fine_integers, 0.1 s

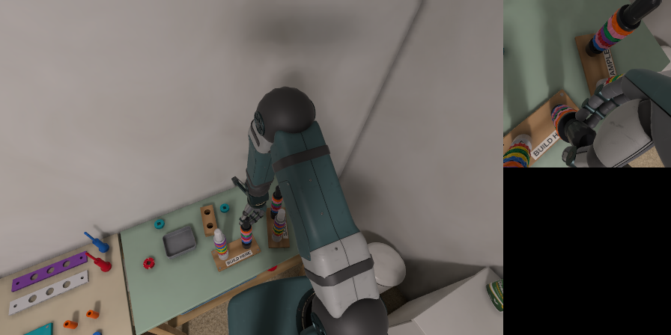R 436 132 236, -27 54 -80, 37 -71 -60, 33, tips 16 22 124, 24 69 125, 7 72 125. Base. Camera 15 164 1083, 62 -8 -78, -12 -99 0
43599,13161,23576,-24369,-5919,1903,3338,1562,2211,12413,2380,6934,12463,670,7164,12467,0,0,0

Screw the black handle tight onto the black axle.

43464,13156,23569,-24943,512,-132,1823,1584,3190,12240,2374,6692,12417,652,6567,12306,4,0,-6
